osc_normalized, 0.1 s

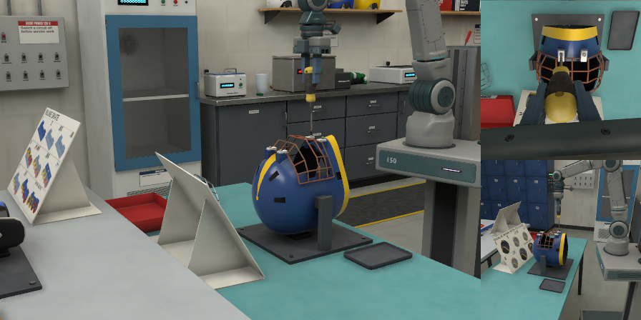R 447 -184 1212, 1 -1 -100, 15 99 -1, 31. Base. Camera 1719 821 1331, -68 -70 -22, -71 70 -1

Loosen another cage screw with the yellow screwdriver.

[0.006, 0.007, -0.001, -0.001, 0.003, 0.300, 0.61, 0.000, 0.000, 0.000]
